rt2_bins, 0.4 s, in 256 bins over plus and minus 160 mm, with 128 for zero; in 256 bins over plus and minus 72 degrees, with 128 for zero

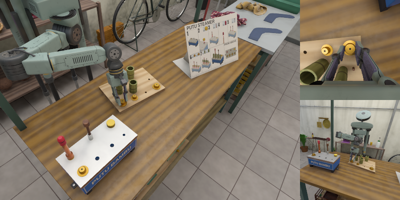R 641 -22 57, 28 -9 -96, -30 -95 0, 30. Base. Camera 1125 -448 781, -39 54 -75, 76 65 7

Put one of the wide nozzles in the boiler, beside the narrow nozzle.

0 132 122 174 128 128 125 204 128 128 128
